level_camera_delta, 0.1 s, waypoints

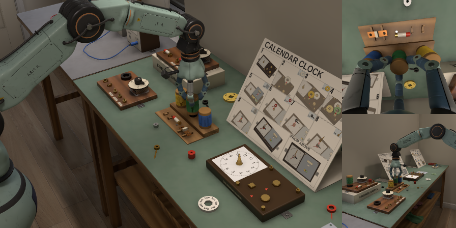R 15 894 1420, 0 100 0, 11 0 99, 36, tips 0 -25 146, 22 13 147, -22 13 147. Camera 979, -3 56 83, 100 6 0

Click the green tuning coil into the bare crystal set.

R475422528500512500486t500512496i486492494m515491493
